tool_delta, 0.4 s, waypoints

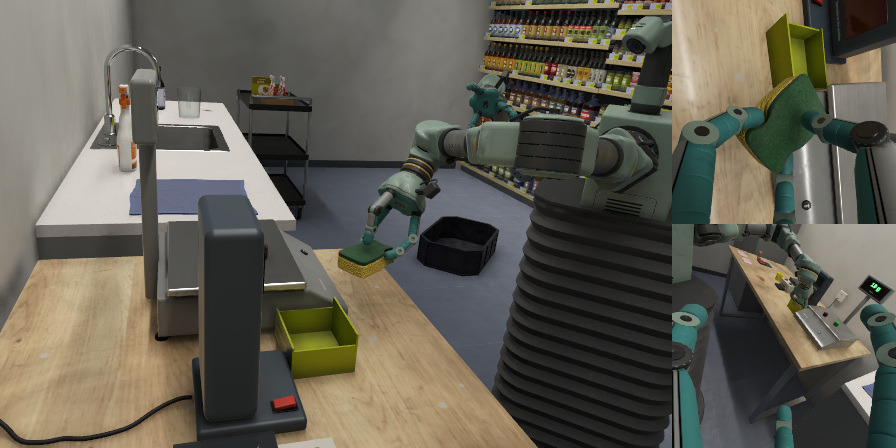R 426 183 1502, -30 19 -94, -95 7 31, 142, tips 0 -82 147, 71 41 147, -71 41 147. L 103 365 911, -44 74 -51, -51 -68 -54, 42, tips 0 27 147, 26 -14 148, -26 -14 147. Camera 513, 3 34 94, 100 -8 0

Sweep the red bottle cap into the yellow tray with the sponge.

R500500500500500500500 L460534490503474528483t500500500i488502497m511502498
